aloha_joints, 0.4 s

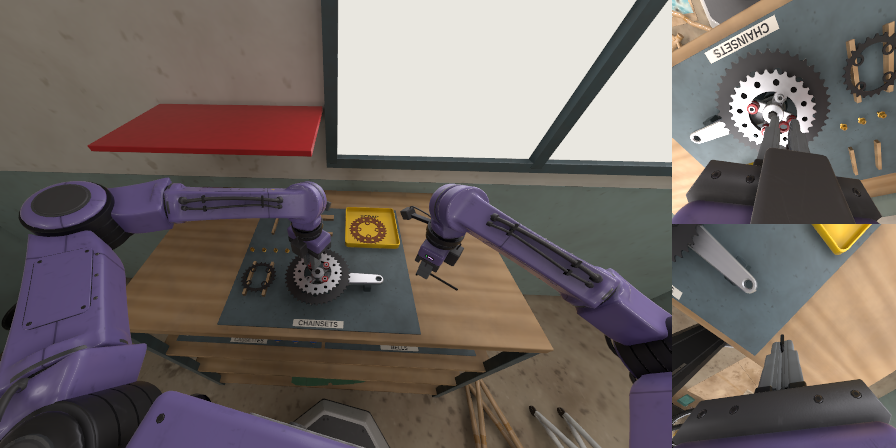R joints 79 41 108 108 -48 -129 -131, 470 -129 124, 0 0 -100, 89 -45 0, 4. L joints 110 47 69 114 -51 -95 -111, 454 155 97, 1 0 -100, 40 92 0, 15. Torso joints 731. Base. Head 13 46. Camera 129 18 598, 68 15 -72, 22 -98 0
[1.927, 0.812, 1.205, 1.984, -0.896, -1.652, -1.939, 0.16, 1.378, 0.707, 1.889, 1.878, -0.844, -2.256, -2.292, 0.04, 0.731, 0.000, 0.000, 0.000, 0.220, 0.800]

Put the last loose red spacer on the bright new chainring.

[1.906, 0.877, 1.207, 2.114, -0.939, -1.653, -2.066, 0.00, 1.377, 0.707, 1.888, 1.878, -0.846, -2.256, -2.293, 0.00, 0.731, 0.000, 0.000, 0.000, 0.218, 0.801]
